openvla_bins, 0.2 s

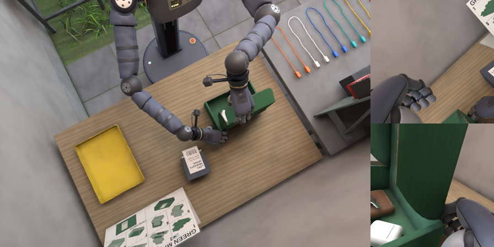R 170 32 1139, 40 -18 90, 87 36 -32, 52, tips 15 13 124, 21 81 125, 4 81 125, -13 80 122, -28 83 109. L 184 -43 871, 3 22 97, -32 -92 22, 54, tips 14 -13 124, 21 -81 125, 4 -81 125, -13 -82 122, -27 -84 109. Base. Camera 1174, 0 -15 -99

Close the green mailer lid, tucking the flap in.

128 128 128 128 128 128 138 128 128 128 128 128 128 128 128 128 128 128 128 128 128 128 128 128 128 129 128 128 143 128 128 128 128 128 128 128 128 128 128 128 128 128 128 128 128 128 128
